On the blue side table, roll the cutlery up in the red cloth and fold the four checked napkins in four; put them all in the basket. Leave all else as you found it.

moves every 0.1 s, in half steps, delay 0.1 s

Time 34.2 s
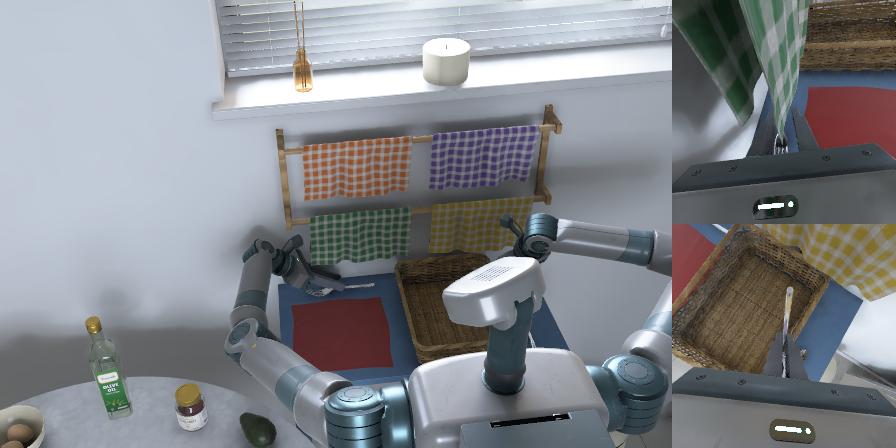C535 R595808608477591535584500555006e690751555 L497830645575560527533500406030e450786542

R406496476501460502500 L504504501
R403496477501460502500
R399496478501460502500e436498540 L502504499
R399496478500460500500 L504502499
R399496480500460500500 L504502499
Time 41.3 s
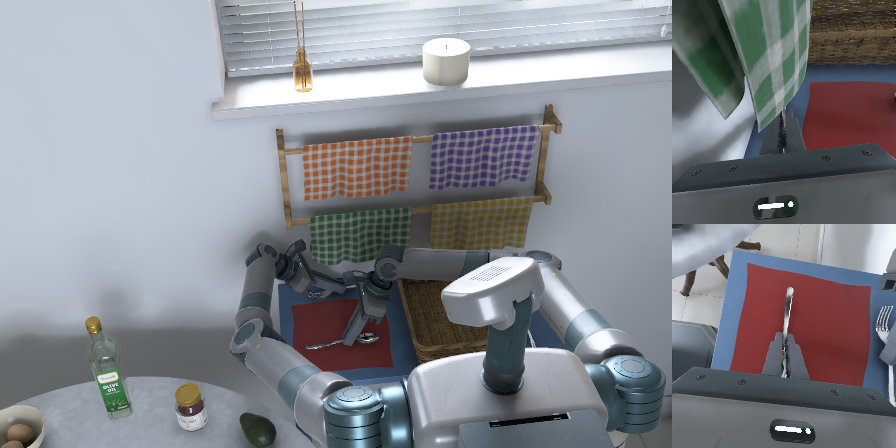C535 R500835594458591496490500600008e611770574 L498835646575561526533500406008e453788543

hold
L501496498500500500493
hold
R502498499502500499504
hold
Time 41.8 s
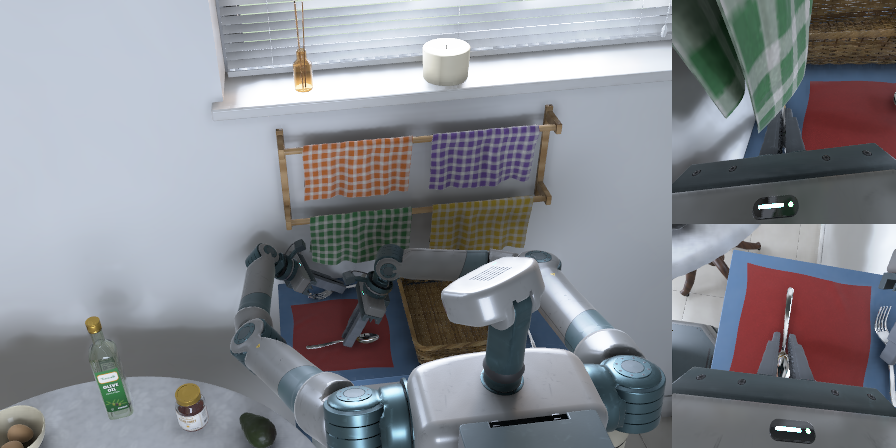C535 R500835594458591496490500600020e610770574 L498835646575561526533499406006e453787543

R502498499500500500504
hold
hold
L503498495
hold
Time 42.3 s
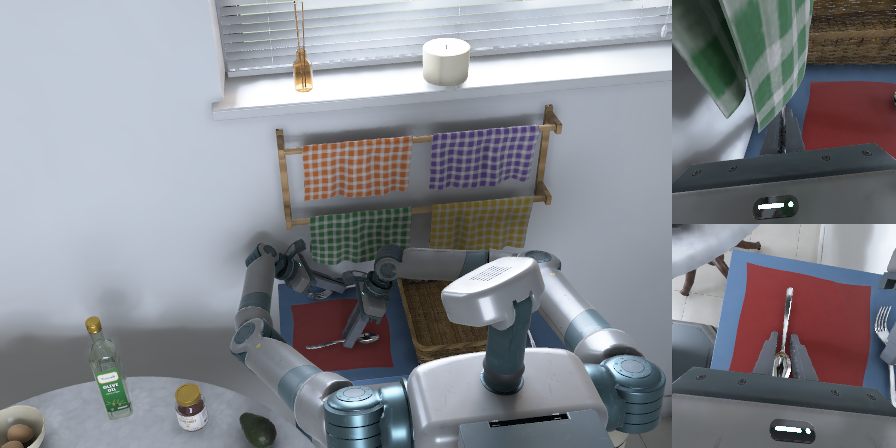C535 R500835594458591496490500600024e610770574 L498835646575561526533499406006e453787543

hold
hold
R503482497 L501490498
R505466497502500499503 L499482496
R510446499 L498470494502500499500
R516436498 L495464491
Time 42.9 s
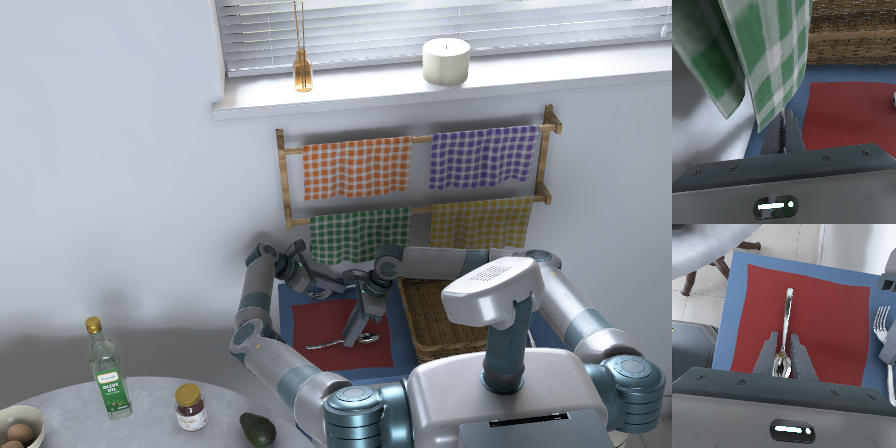C535 R500832594458591496490500600027e611768574 L498834646575561526533499406006e452787543

R525434500500504500500 L495466489
R533438499499510498500 L492470488
R548442502498518494500 L490476484502502499500
R564446499498526492500e546450508 L487478481502504499500
R585448502497530490500e564448508 L485480475500506500500
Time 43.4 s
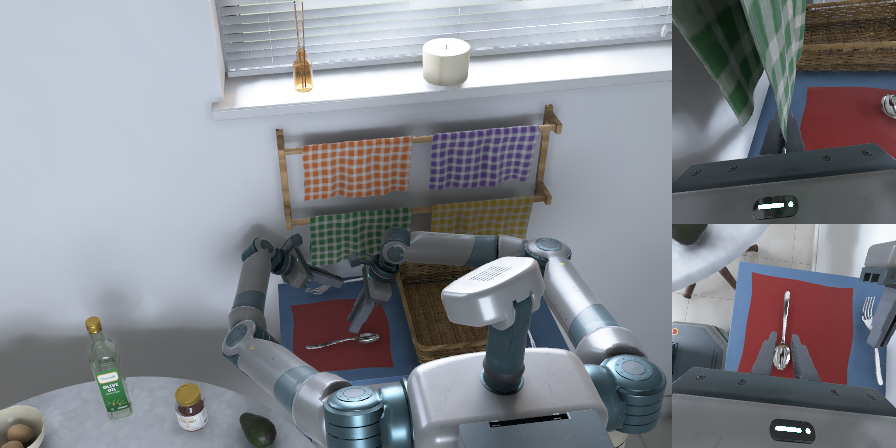C535 R505821594459591498495500600027e616762576 L496828644575560527533500406006e448786541

R603450499497532488503 L482482472500508500500
R620454501497532488500 L481484468500508500500
R629456500499532488500 L480484466500508500500
R635462501499532488500 L484488463500508500500
R635468501497532488500 L484488463500506500500e481494484
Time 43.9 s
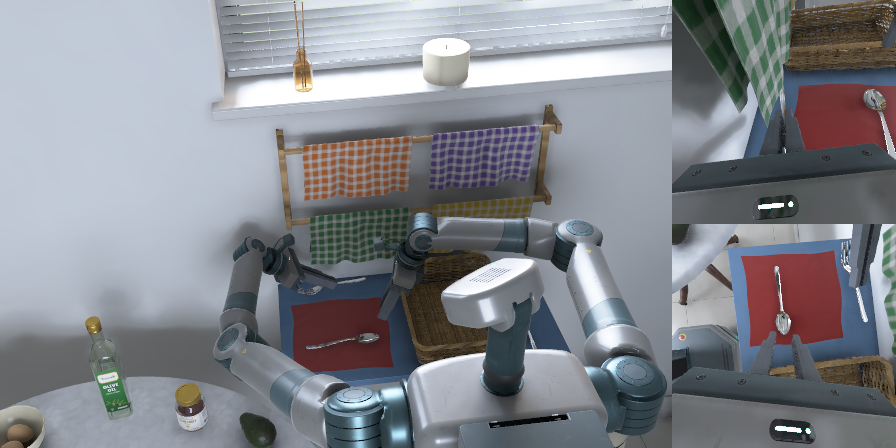C535 R529810594467594507520500598030e637750576 L491825638577560523528500404006e443786537

R631476502497532488500 L492492461500506500500
R625484502497532488500 L494492462500506500500
R616492502495534489500 L500494463500508500500
R610496501494538491500 L504492462
R609498504492540492500e570486477 L506494461500506500500
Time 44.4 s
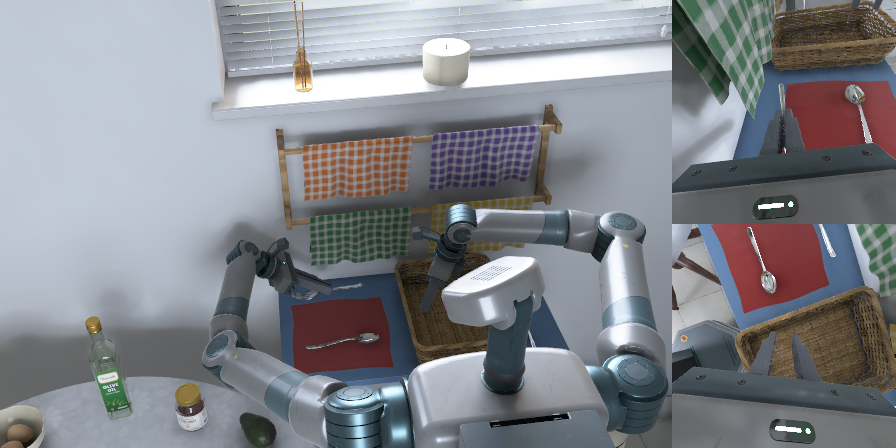C535 R553806595476596511541500591030e653746573 L489824632577560520524501403006e439786533

R610500501492540492500 L509494458500506500500e479506477
R611500503492538492500 L511494456500506500500
R611500503492538494500 L510492454500506500500
R609502504492538494500 L512496451500506500500
R608504502492540494500 L512494453500506500500
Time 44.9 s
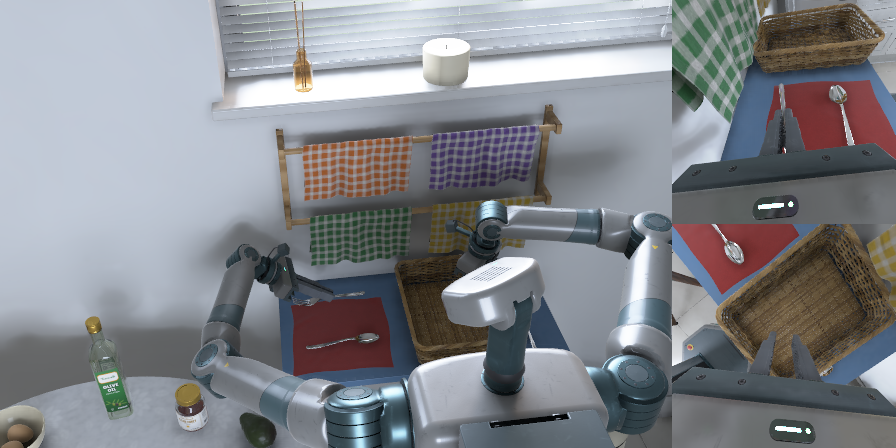C535 R578806596484598511567502574030e672743566 L491823622578560516520501402006e432788525

R604504503492540492500 L514494453500506500500
R598506503494540491500 L514496453500506500500
R592506502494538491500 L514496453499506498500
R585506502494538493500 L512496453499506498500
R577508502492538494500 L512496453499506498500
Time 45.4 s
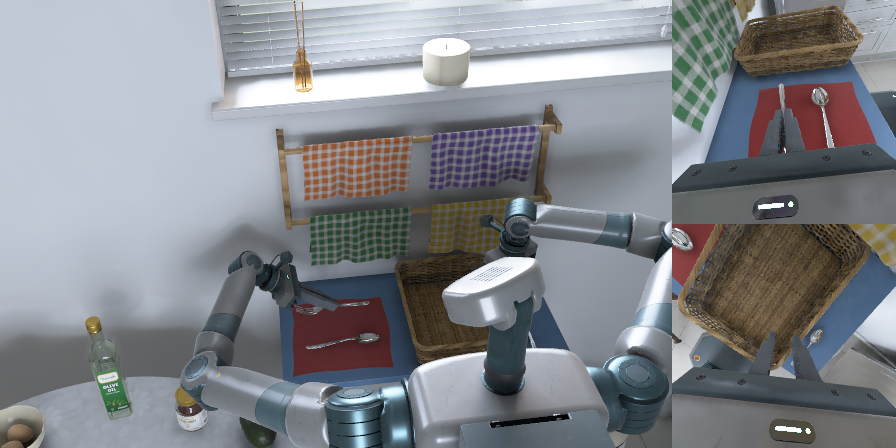C535 R597808597492599510584502554030e682744560 L493823614579560513516501401006e428789520

R567508503492540494500 L513496455500506500500
R554512502492536494500 L511498458500506500500
R546518502492534494500e511504493 L512500461500506500500
R538536502493528496500e505508497 L509502464
R534556501493524498500e507522496 L509508464
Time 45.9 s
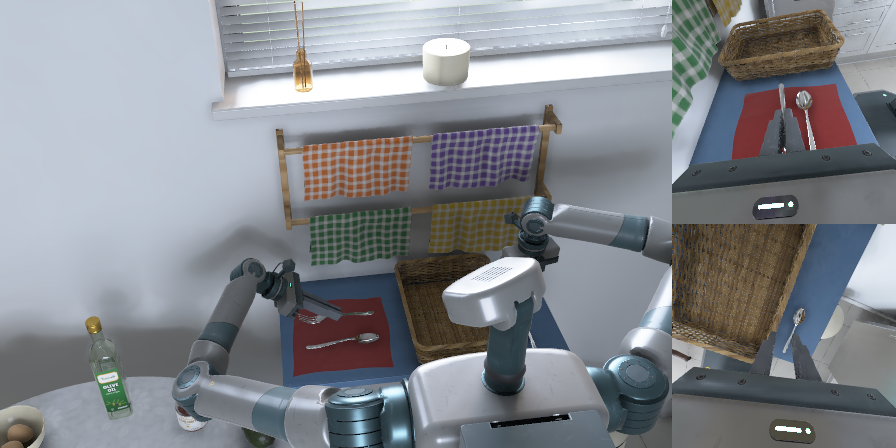C535 R610810597498600505596500529030e688745556 L496823605579560510512501401006e425791515

R527578501495522497500 L510512466500502500500
R523590500496520499500 L510516468
R515580500496516499500 L508514475500502500500
R508560500498512499500 L505510482
R504532499 L503504489500502500500
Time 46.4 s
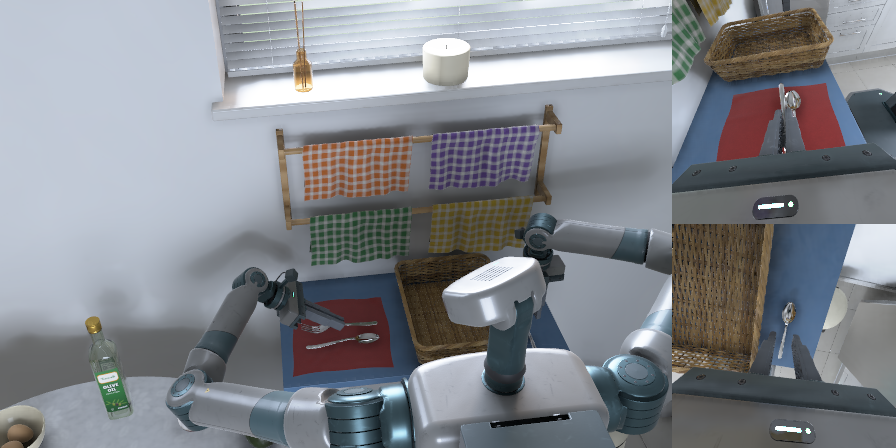C535 R616827598500600500599500512030e690753555 L498826598579560509511501401006e422792509

R501514498500504500500
hold
hold
hold
hold
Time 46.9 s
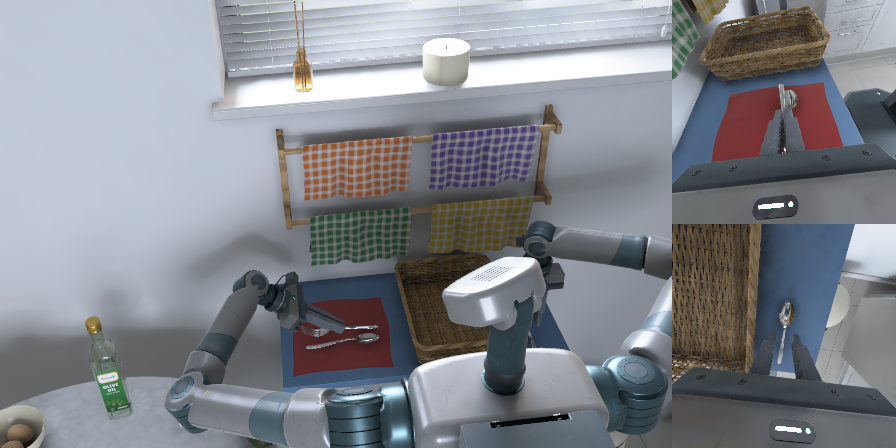C535 R616830598500600500600500510030e690754555 L498826597579560508510501400006e422793509

hold
R499498498 L500498500
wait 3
R499506498 L499500498
R499514498500500500497 L499506496
R499522498 L498510494
R501526498500500500496 L498514494
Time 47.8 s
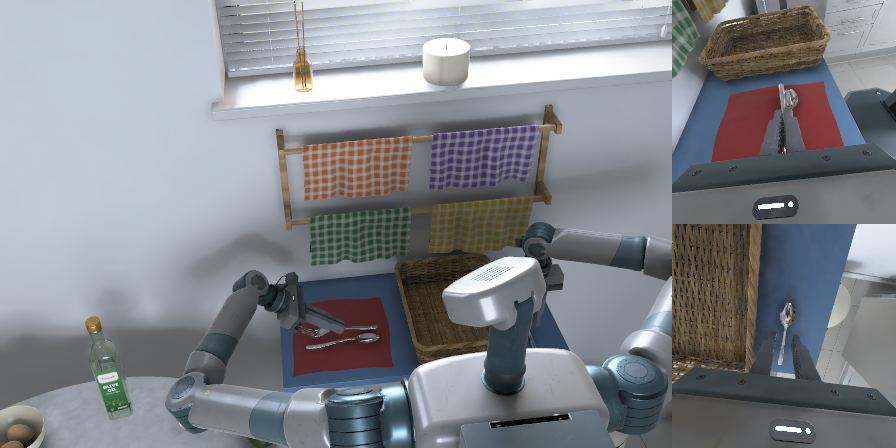C535 R616832598500600500600500510027e689755556 L497827597579560508510501400006e422793509

R501526498 L498514494
R501524496500500500497 L500512494
R501518498 L501508496
R501514498 L501504496
hold
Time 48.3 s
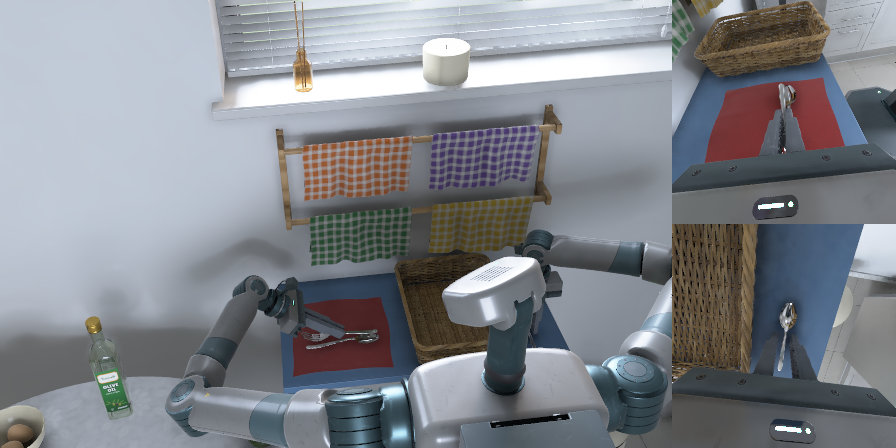C535 R616837598500600500600500510022e689757556 L497830596579560508510501400006e422794508

hold
hold
R501498498500500500491 L499498498498500501509
hold
hold
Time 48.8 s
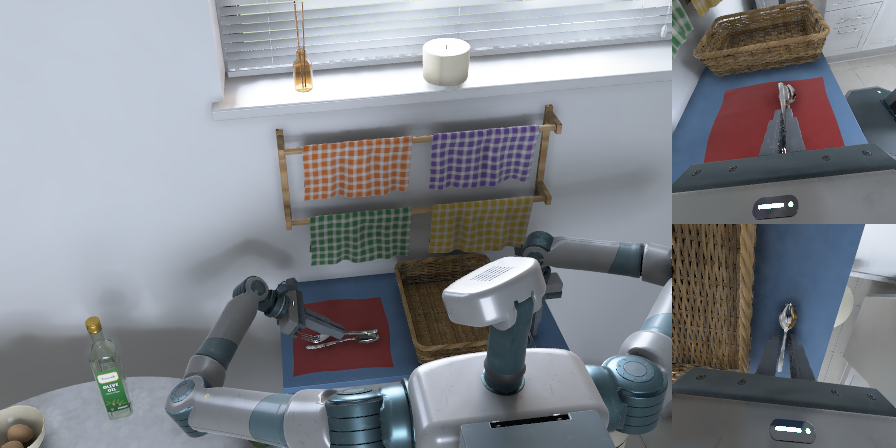C535 R616837598500600500600500510013e689758556 L497830596579560508510500400007e422794508

hold
R499498498500500500487 L502498499502500499510
L501498498502500499504
L501498498
L501498498500500500500
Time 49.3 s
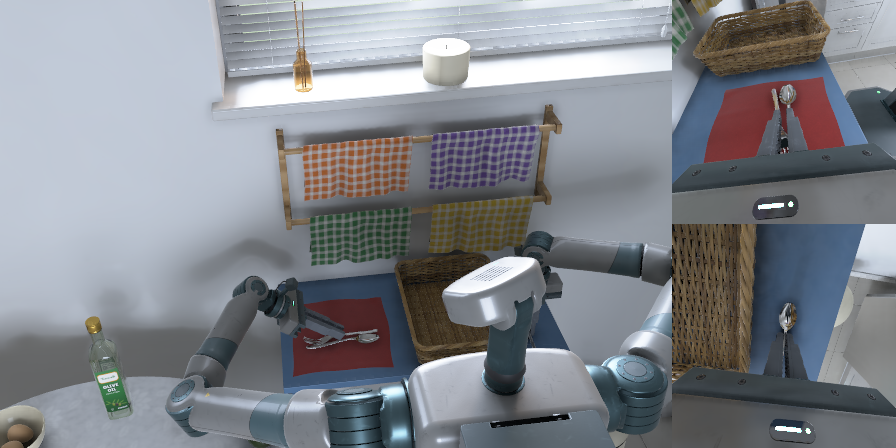C535 R616837598500600500600500510005e689758556 L497830596579560508510500400011e422794508

hold
L501498498500500500504
hold
hold
hold
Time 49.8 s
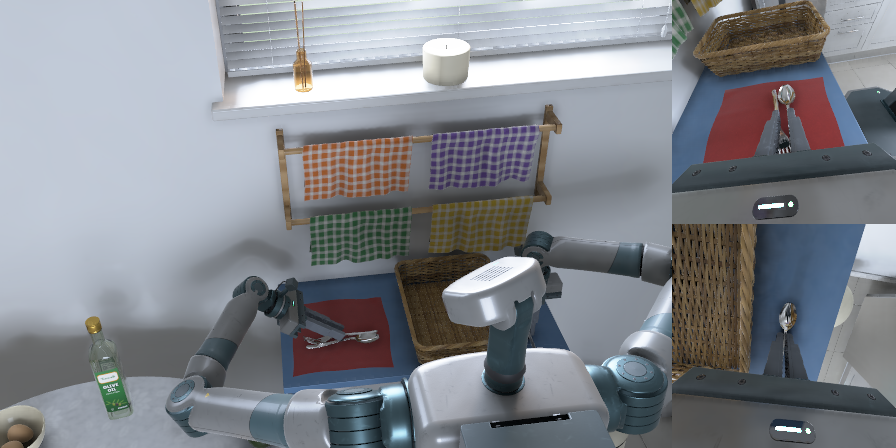C535 R616837598500600500600500510005e689758556 L497830596579560508510500400015e422794508

L500498500500500500504
hold
hold
hold
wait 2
R501482498 L497486497500500500503e497490505
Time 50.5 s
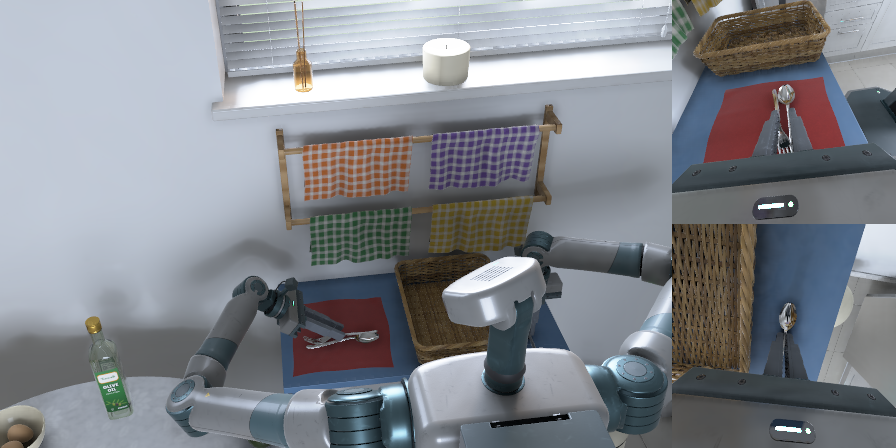C535 R616837598500600500600500510005e689758556 L497830596580560508510500400019e422794508

R504464499502500501500 L493474496500500500507
R504440499e504466499 L484460496
R501426498 L475454492501500502500
R495418497500494500500 L461452486499500511500
R489418497500486500500 L448454475497500519503
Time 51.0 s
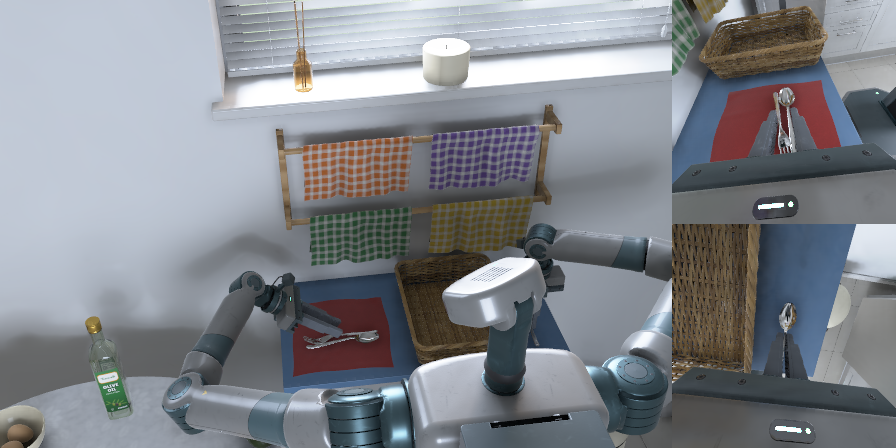C535 R617830598500600501600500510005e690753555 L495825596579560508510500400026e421791508

R477418498500480500500 L433456460497500528500
R465420499500476500500 L421462445497500534500
R454430498500476500500 L419466437497500536500e460436461
R446442498500476500500 L423474438497500536500
R443464497500472500500 L436484447496500530500
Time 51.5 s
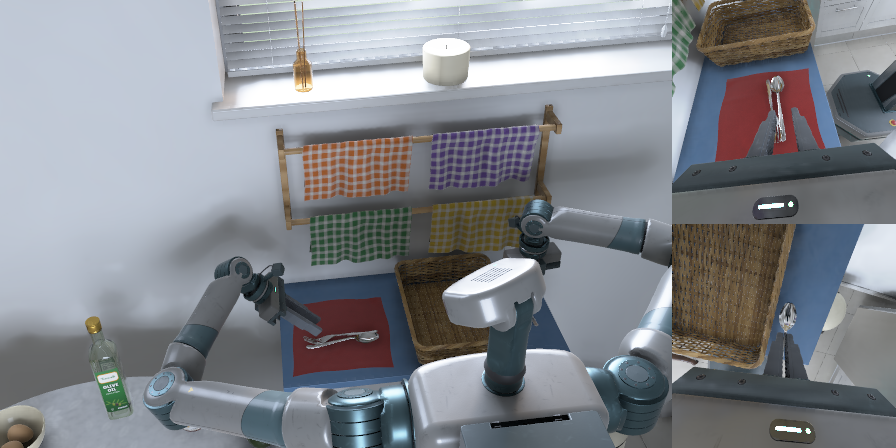C535 R611813598500600501597500523005e687745557 L481817588566574507510500401029e413780502

R439480496500468500500 L452492459496502524500
R434492495500464500500 L463496469497502519500
R431494496500462500500 L468498473498502517500
R424496496500460500500e438492531 L470498473498500517500
R419496493501460502500 L470498475498500515500
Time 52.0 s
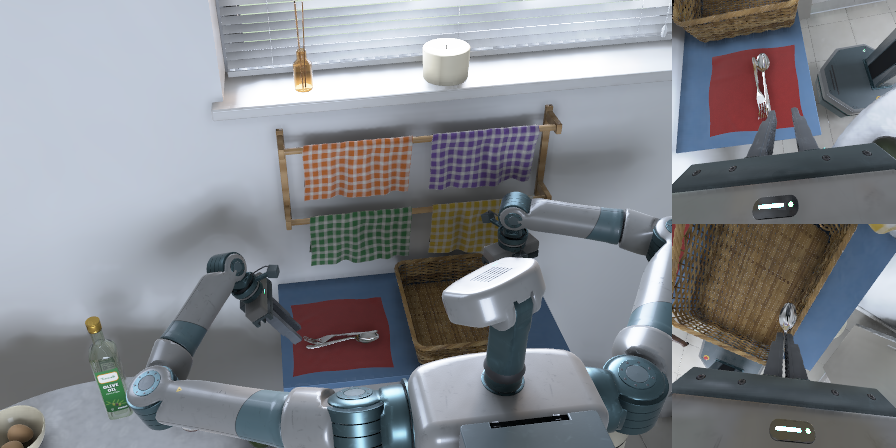C535 R596808597500600500588500547005e674743565 L469815579551586505510500400029e408773495

R415496492501460502500 L473496476498500515500
R411496491501460502500 L476496480498500515500
R407496492500462500500 L478498479498500517500
R405498493500462500500 L478498481498500517500
R403498493502462499500 L481498482498500517500
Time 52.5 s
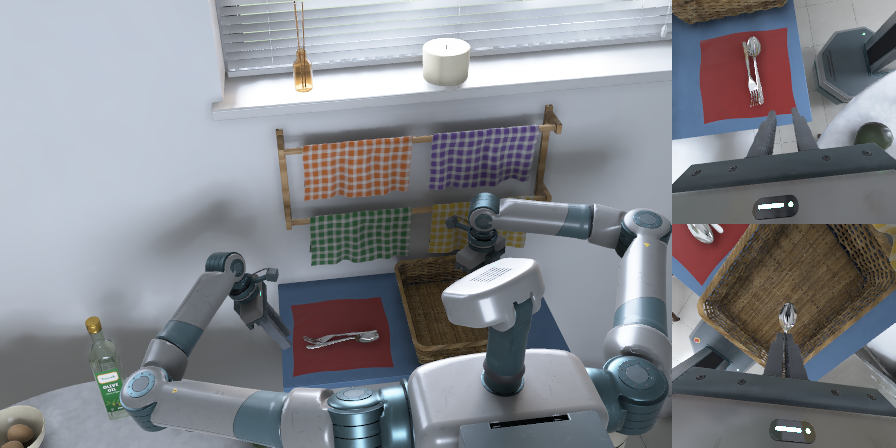C535 R579808596499600500573500569005e661742570 L464815575542591504510500400029e407770493

R400498492502460501500 L486496485498500515500
R400496492502460501500e404498520 L490496486498500515500
R400496492501460502500e403498516 L492498488498500515500
R400496492501462502500e400496513 L497498488498500515500
R400500492501464502500 L499500488499500513500
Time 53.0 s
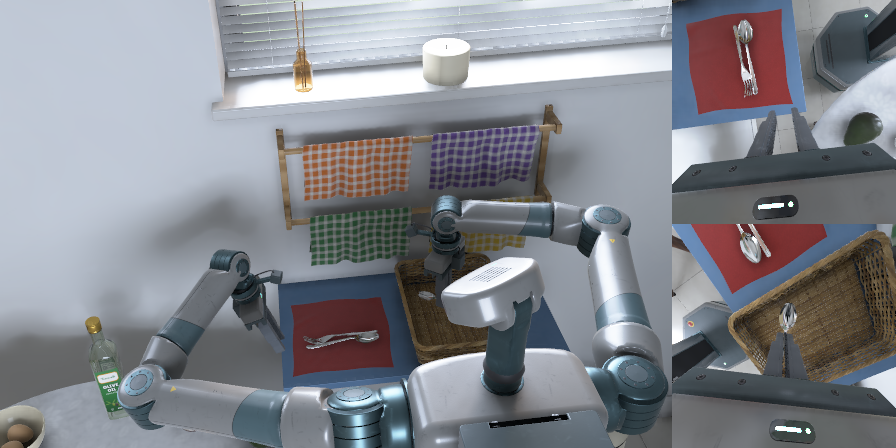C535 R558807595500600500550500586005e641742575 L460815572531595503510500400029e407768493

R397502493501466502500 L501498489499500511500
R390508492501466502500 L503500489
R383514490502466501500 L504502491499500504500
R380520491502468501500 L504504491
R378524492502468501500e369514484 L502506491501500504500
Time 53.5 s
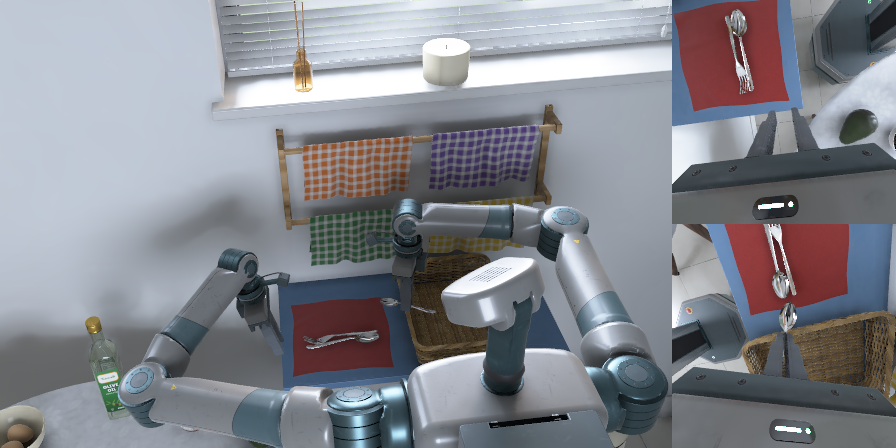C535 R535809594499600499526501596005e619743576 L460815570525597502510500401029e407768494

R380528491501468502500 L502504491501500504500
R386532491502468501500 L502504493499500504500
R396536491502470501500 L502504493499500504500
R411538491502470501500
R424540494501472502500
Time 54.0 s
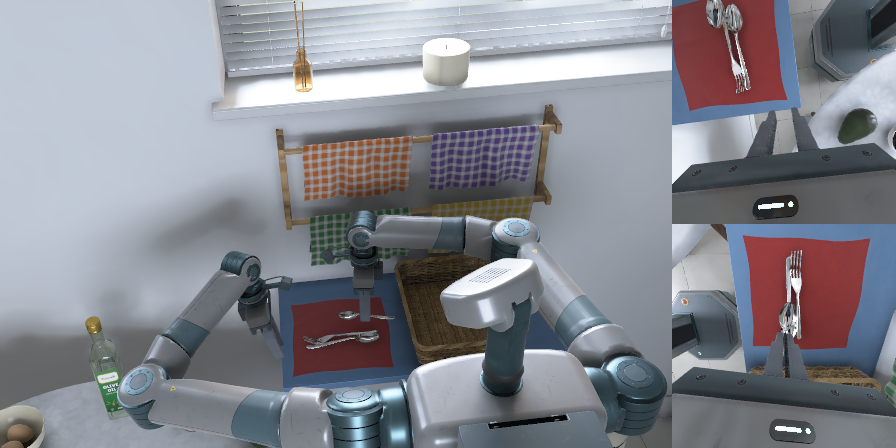C535 R510815592500600499503501600005e593747572 L460817569522598502510500401029e407769493

R440544493501480502500 L503500497501500502500
R453546494
R467542494
R481532497
R493518498
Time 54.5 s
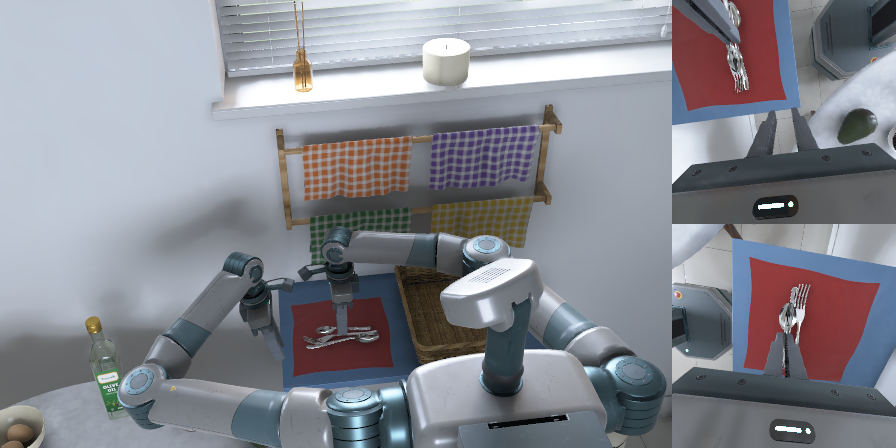C535 R497825591499600499490501599005e579754566 L460818568521598502510500401029e407769494

hold
hold
hold
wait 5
R505504503
R504510507
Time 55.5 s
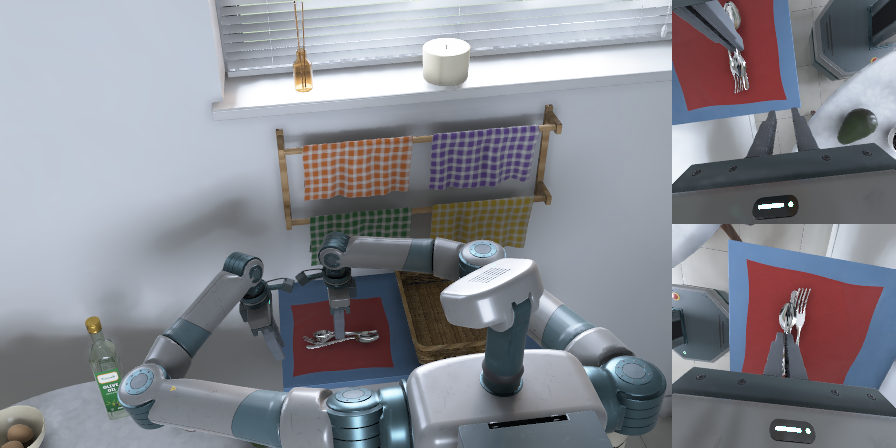C535 R496828591499600500490500600005e578756565 L460818568521598502510500401029e407769494

R506518513501500498500e483506490
R506520515
R506518515
R505516511502500499510
R504508507500500500503
